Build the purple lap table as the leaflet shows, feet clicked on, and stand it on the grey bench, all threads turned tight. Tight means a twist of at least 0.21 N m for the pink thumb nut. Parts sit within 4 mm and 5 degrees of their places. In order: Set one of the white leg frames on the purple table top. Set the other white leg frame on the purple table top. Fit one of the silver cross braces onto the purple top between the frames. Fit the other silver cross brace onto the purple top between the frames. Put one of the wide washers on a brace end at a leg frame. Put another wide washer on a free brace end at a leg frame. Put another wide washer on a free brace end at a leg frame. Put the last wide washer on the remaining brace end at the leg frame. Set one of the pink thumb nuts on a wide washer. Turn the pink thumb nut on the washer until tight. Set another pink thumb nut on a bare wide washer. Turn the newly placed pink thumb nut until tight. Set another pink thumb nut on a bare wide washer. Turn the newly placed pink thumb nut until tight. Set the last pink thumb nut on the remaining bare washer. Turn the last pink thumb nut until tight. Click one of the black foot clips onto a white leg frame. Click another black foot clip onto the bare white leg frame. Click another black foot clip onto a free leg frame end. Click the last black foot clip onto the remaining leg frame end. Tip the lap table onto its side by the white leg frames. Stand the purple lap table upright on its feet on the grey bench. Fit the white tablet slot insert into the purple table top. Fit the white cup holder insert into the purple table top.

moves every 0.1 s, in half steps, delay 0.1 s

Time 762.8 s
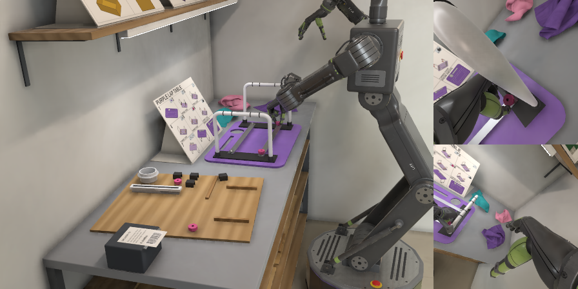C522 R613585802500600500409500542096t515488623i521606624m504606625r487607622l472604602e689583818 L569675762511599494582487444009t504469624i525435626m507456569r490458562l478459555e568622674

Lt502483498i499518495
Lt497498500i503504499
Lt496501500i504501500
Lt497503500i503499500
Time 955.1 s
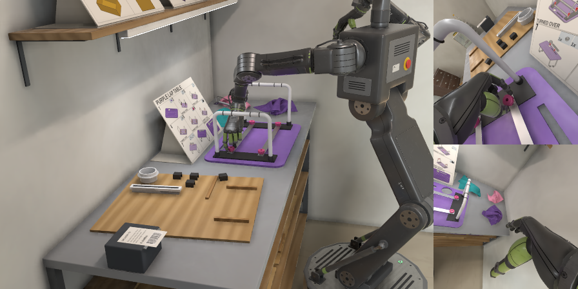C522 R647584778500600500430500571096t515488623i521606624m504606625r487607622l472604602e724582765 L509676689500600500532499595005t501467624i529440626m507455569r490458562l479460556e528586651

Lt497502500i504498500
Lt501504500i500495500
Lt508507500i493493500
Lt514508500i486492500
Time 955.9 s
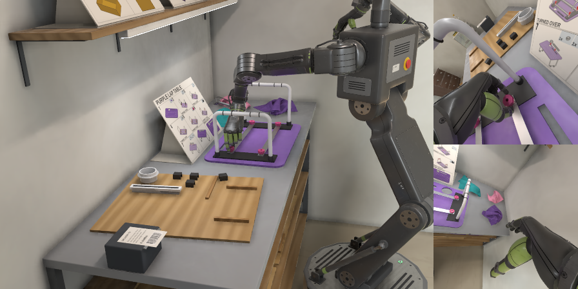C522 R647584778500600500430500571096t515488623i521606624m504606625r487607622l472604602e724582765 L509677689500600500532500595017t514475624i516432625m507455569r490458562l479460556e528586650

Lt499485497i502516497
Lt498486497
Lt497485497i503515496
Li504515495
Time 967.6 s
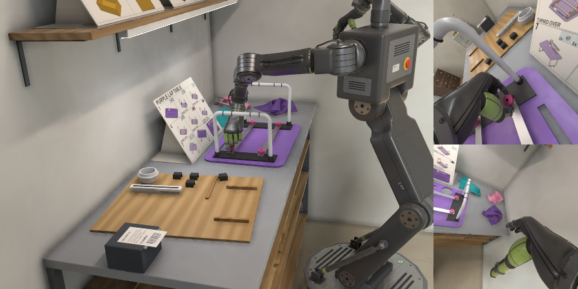C522 R647584778500600500430500571096t515488623i521606624m504606625r487607622l472604602e724582765 L509677689500600500532500595015t515474624i516433625m507455569r490458562l479460556e528586650

Lt498486497i502515497
hold
Lt497486497i504515496
Lt497485497i504515496
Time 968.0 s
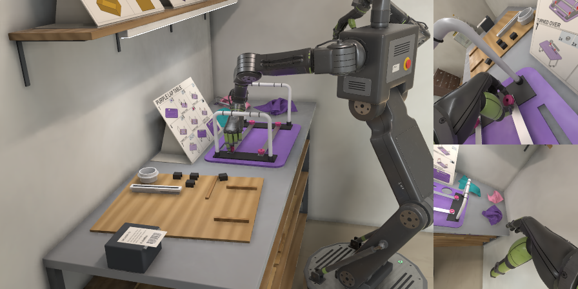C522 R647584778500600500430500571096t515488623i521606624m504606625r487607622l472604602e724582765 L509677689500600500532500595013t513473624i516435626m507455569r490458562l479460556e528586650

Lt497484497i505515495
Lt498483497i504516495
Lt499482497
Li500516496
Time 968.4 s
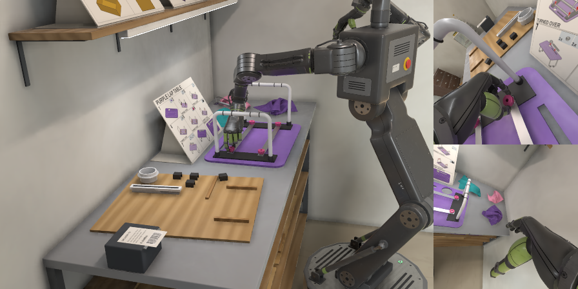C522 R647584778500600500430500571096t515488623i521606624m504606625r487607622l472604602e724582765 L509677689500600500532500595008t505470624i525438626m507455569r490458562l479460556e528586650

Lt503483498
Lt497498500i504501500
Lt495501500i504498500
Lt497503500i504497500
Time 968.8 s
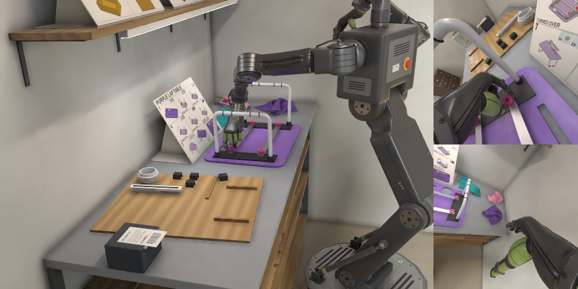C522 R647584778500600500430500571096t515488623i521606624m504606625r487607622l472604602e724582765 L509676689500600500532499595004t500467624i530440626m507455569r490458562l479460556e528586650

Lt502505500i498494500
Lt510508500i491492500
Lt515508500i486493500
Lt514505500i487496500
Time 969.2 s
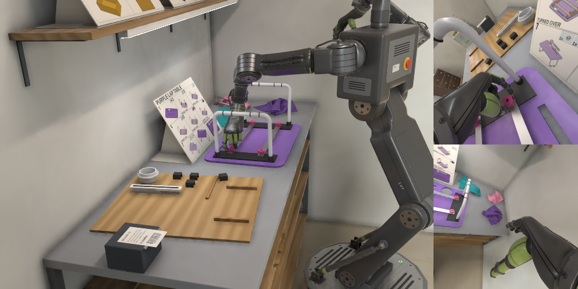C522 R647584778500600500430500571096t515488623i521606624m504606625r487607622l472604602e724582765 L509677688500600500532500595014t504473624i526433626m507455569r490458562l479460556e528586650

Lt509498499i492503499
Lt504490498i498511498
Lt502485497i501515497
Lt498486497i502514497
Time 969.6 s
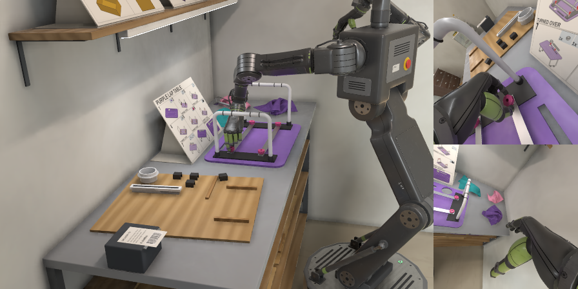C522 R647584778500600500430500571096t515488623i521606624m504606625r487607622l472604602e724582765 L509677689500600500532500595013t515473624i516434625m507455569r490458562l479460556e528586650

hold
Lt497486497i503514496
Lt497485497i504514496
Lt497484497i505515496
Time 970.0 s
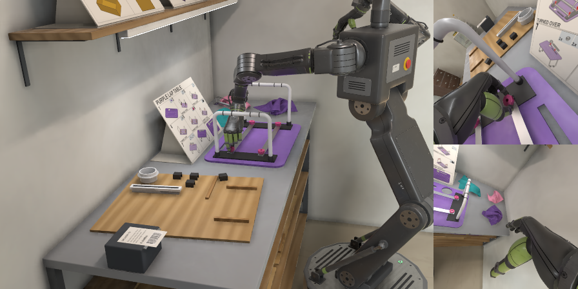C522 R647584778500600500430500571096t515488623i521606624m504606625r487607622l472604602e724582765 L509677689500600500532500595012t512472624i517435626m507455569r490458562l479460556e528586650

Lt497483497i504515496
Lt499483497i503516496
Lt500483497
Lt502483498i499515496
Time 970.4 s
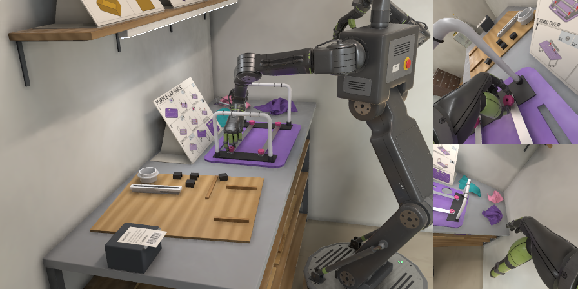C522 R647584778500600500430500571096t515488623i521606624m504606625r487607622l472604602e724582765 L509677689500600500532499595008t504469624i526438626m507455569r490458562l479460556e528586650

Lt497497500i503502500
L500500496t495500500i504499500
Lt495501500i504498500
Lt500503500i501496500
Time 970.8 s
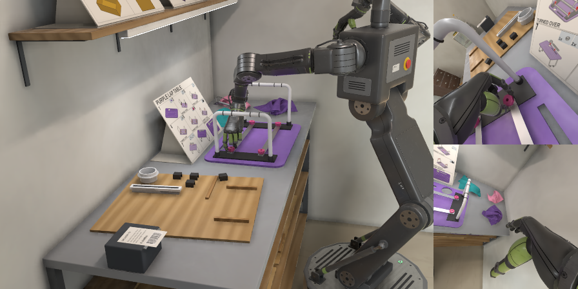C522 R647584778500600500430500571096t515488623i521606624m504606625r487607622l472604602e724582765 L510677689500600500532500595005t498468624i530440626m507455569r490458562l479460556e528586650

Lt507507500i494493500
Lt514508500i487492500
Lt515507499i485494499
Lt511501499i490500499
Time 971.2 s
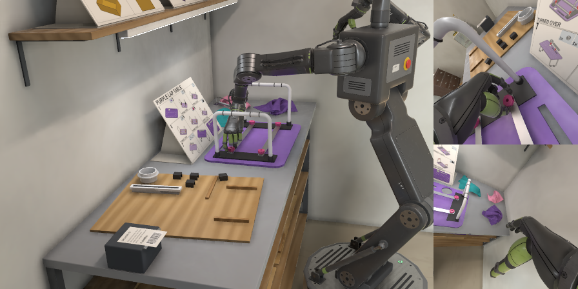C522 R647584778500600500430500571096t515488623i521606624m504606625r487607622l472604602e724582765 L509677688500600500532500595016t507475625i522432626m507455569r490458562l479460556e528586650

Lt506493498i496508498
Lt502486498i500514498
Lt501485497i501515497
Lt498486497i502514497
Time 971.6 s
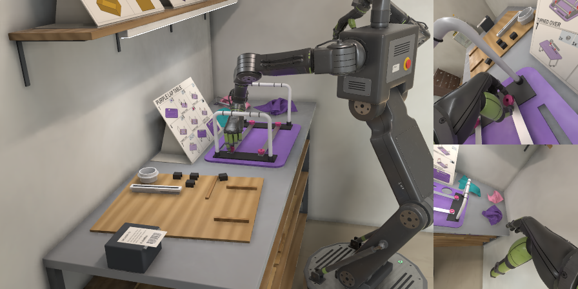C522 R647584778500600500430500571096t515488623i521606624m504606625r487607622l472604602e724582765 L509677689500600500532500595013t514473624i515434625m507455569r490458562l479460556e528586650

Lt498486497i504514496
Lt497486497
Lt497485497i505515496
Lt497484497i504515496
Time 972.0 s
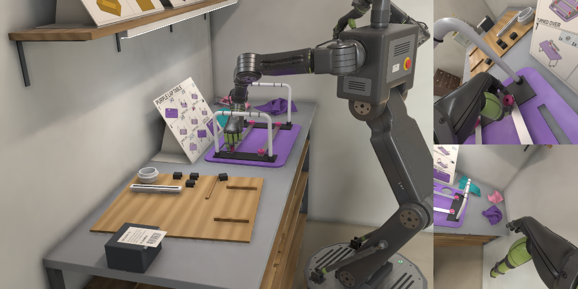C522 R647584778500600500430500571096t515488623i521606624m504606625r487607622l472604602e724582765 L509677689500600500532500595012t511472624i518435626m507455569r490458562l479460556e528586650

Lt498483497i504516496
Lt500482497
Lt502482498i500516496
Lt503483498
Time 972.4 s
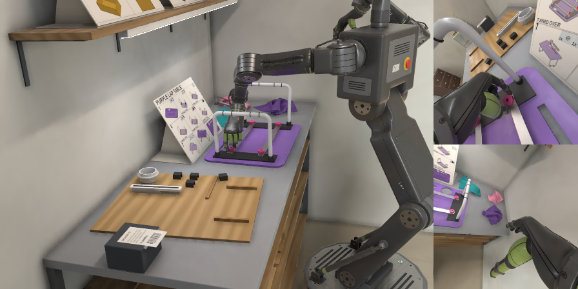C522 R647584778500600500430500571096t515488623i521606624m504606625r487607622l472604602e724582765 L510677689500600500532500595007t503469624i527439626m507455569r490458562l479460556e528586650

Lt496499500i503501500
Lt496501500i504498500
Lt498503500i502496500
Lt504506500i497493500
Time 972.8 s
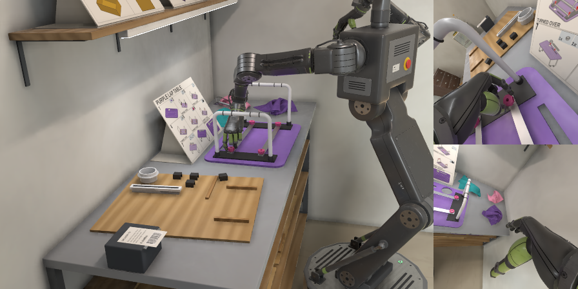C522 R647584778500600500430500571096t515488623i521606624m504606625r487607622l472604602e724583765 L509677689500600500532500595006t498468625i531440626m507455569r490458562l479460556e528586650

Lt511508500i490492500
Lt515508500i485493500
Lt513504499i488497499
Lt507496499i493504499
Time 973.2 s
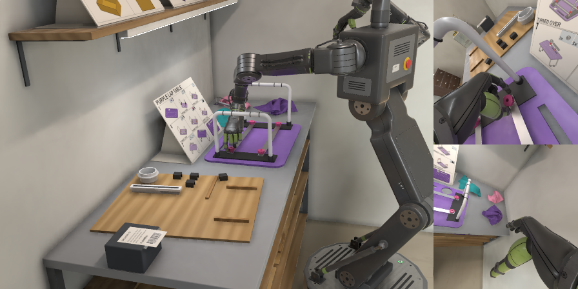C522 R647584778500600500430500571096t515488623i521606624m504606625r487607622l472604602e724582765 L509677688500600500532500595018t510476625i520431626m507455569r490458562l479460556e528586650

Lt504488498i499512498
Lt502484497i501515497
Lt499486497i502515497
Lt498486496i503514496
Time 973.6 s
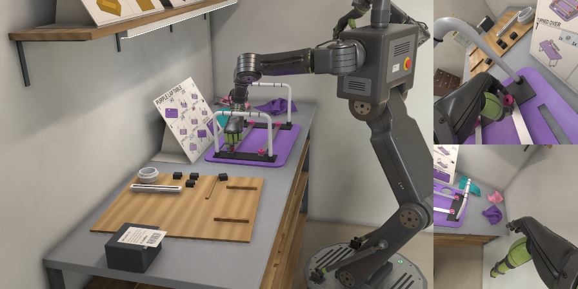C522 R647584778500600500430500571096t515488623i521606624m504606625r487607622l472604602e724582765 L509677689500600500532500595013t514473624i515434626m507455569r490458562l479460556e528586650

Lt497486497i503514496
Lt497485497i504515496
Lt497484497i504515496
Lt497482497i504516496
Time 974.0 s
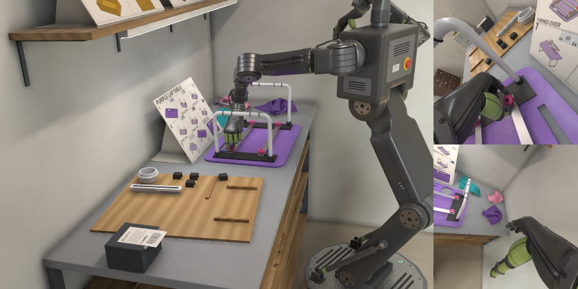C522 R647584778500600500430500571096t515488623i521606624m504606625r487607622l472604602e724582765 L509677689500600500532500595013t510473625i519435626m507455569r490458562l479460556e528586650

Lt499482497i503516496
Lt500481497i501516495
Li499516495
Lt496496499i503502499
